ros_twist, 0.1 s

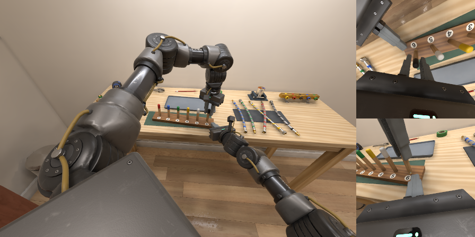R 593 354 33, 45 83 -33, 88 -47 0, 0. L 600 400 87, 1 0 -100, -13 99 0, 23. Camera 104 64 535, 49 58 -65, 76 -64 0

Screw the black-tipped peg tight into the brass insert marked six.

right_twist: {linear: {x: 0.000, y: 0.000, z: 0.000}, angular: {x: 0.00, y: 0.00, z: 0.00}}
right_gripper: {position: 0.000}
left_twist: {linear: {x: 0.000, y: 0.000, z: 0.000}, angular: {x: 0.00, y: 0.00, z: 0.00}}
left_gripper: {position: 0.023}
